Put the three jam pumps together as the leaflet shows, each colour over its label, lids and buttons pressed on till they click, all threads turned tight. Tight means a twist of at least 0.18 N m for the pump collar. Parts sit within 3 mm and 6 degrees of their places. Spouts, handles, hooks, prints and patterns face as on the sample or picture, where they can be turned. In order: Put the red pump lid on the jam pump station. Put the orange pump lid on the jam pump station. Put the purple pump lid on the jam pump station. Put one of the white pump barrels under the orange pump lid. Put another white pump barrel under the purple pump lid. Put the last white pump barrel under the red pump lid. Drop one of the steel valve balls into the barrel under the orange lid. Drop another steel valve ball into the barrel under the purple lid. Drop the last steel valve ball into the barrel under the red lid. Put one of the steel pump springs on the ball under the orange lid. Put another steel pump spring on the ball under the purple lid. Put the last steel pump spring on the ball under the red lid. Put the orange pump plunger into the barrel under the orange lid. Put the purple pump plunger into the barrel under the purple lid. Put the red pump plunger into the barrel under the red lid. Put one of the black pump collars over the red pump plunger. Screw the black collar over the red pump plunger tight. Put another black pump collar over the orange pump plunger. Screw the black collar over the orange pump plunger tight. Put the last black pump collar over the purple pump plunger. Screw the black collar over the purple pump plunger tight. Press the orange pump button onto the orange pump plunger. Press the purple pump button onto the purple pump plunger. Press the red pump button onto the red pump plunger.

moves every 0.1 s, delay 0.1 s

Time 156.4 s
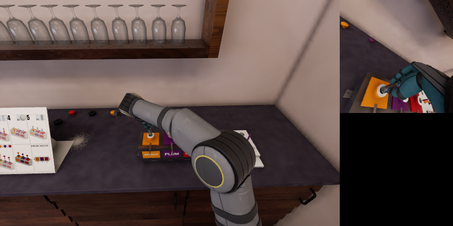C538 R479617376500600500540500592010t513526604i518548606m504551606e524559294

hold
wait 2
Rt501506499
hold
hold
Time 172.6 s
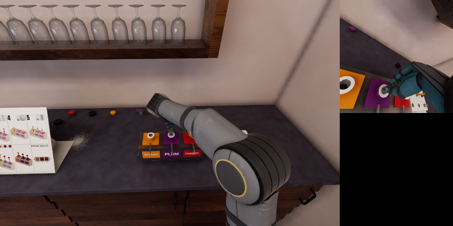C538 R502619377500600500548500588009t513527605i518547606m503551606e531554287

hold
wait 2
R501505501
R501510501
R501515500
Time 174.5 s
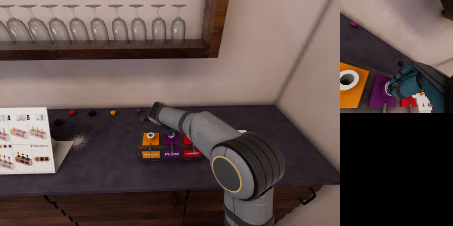C538 R502627377500600500548500588012t513525605i518548606m503552606e531555289

Rt500497500i500503500m500503500
Rt500495500i500509500m500506500
Rt500497499m500504499
hold
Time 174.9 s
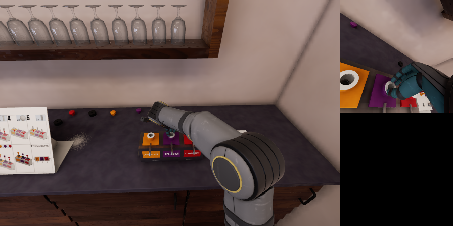C538 R502627377500600500548500588022t513521605i518555606m503557606e531555289

Ri499502499
hold
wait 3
R502490500t500497500i500503500m501503500
R507480500
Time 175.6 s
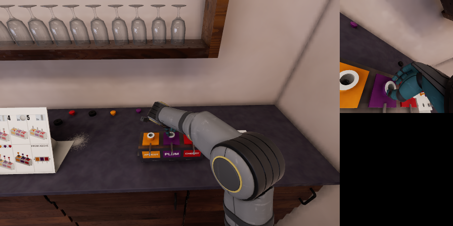C538 R502627377500600500548500588024t513521604i517557605m503558605e531555289

R522474500
R540475499
R557483499
R568490498
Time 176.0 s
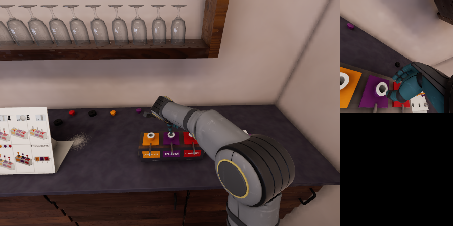C538 R509620377500600500548500588029t513519604i517560605m504560605e534553284

R573496498
R575498498
R576500498
R576500498
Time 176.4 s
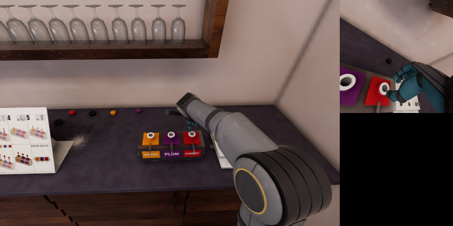C538 R531618376500600500548500588029t513518604i517560605m504561605e537551277

R575500498
R575500497
R576500498
R576500498
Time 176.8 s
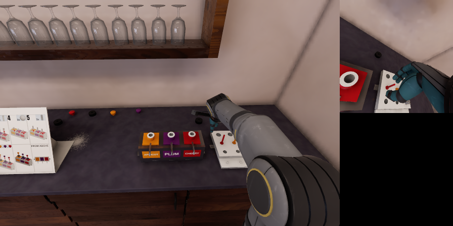C538 R554618375500600500548501588029t513518604i517560605m504561605e540550276

R576500498
R575502498
R572511498
R568523498
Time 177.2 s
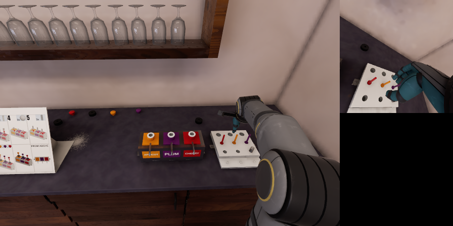C538 R578619374499600499548501588029t513518604i517560605m504561605e545552279

R558539498
R546551498
R534555499
R524552499
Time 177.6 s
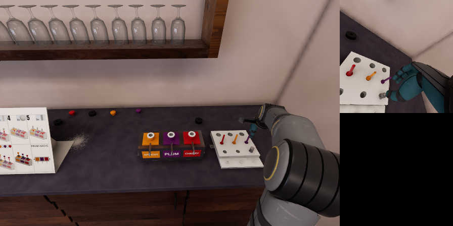C538 R595630373500600499548501588029t513518604i517560605m504561605e552555286

R517542499
R511530500501500500500
R506518500
hold
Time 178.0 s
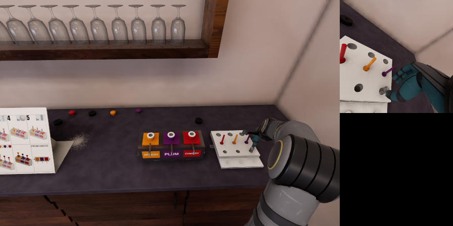C538 R601643373500600500548500588029t513518604i517560605m504561605e557558290

hold
hold
hold
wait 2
R499499500
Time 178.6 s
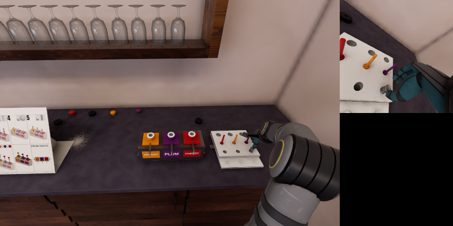C538 R601645373500600500548500588029t513518604i517560605m504561605e558559290

hold
hold
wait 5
R500509500
R500516500
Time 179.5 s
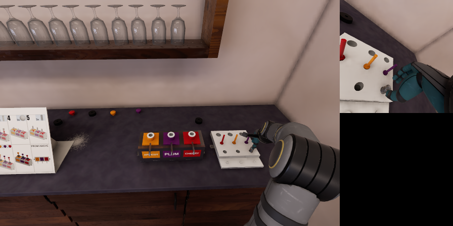C538 R601645373500600500548500588029t513518604i517560605m504561605e557559290

R500521500
R501520501
hold
R500507501
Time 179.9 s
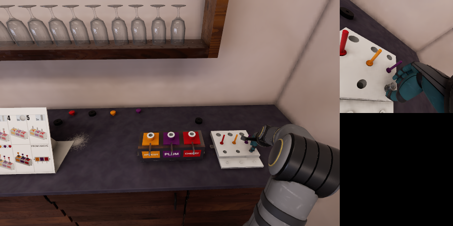C538 R601651373500600500548500588029t513518604i517560605m504561605e559560292

hold
Rt500503500i500498500m500498500
R500500500t500505500i500496500m500495500
hold
Rt500504500i500496500m500495500
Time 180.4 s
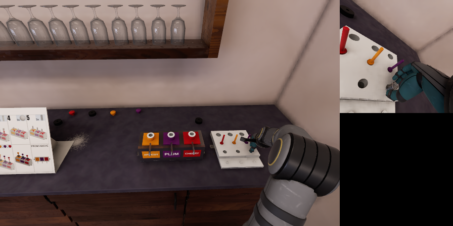C538 R601652373500600500548500588024t513521604i517558605m504558605e559561293

Rt500503500i500496500m500495500
Rt500503500i500496500m500495500
Rt500503500i500496500m500495500
Rt500503500i500496500m500495500
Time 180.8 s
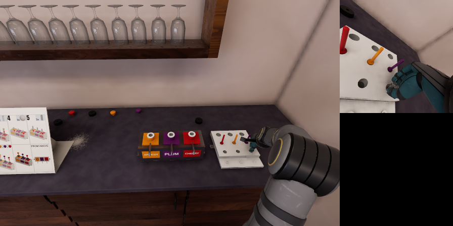C538 R601652373500600500548500588015t513525604i517553605m504552605e559561293

Rt500499500i500496500m499500500
Ri500496500
Ri500495500
Rt500502500i501500500m500499500
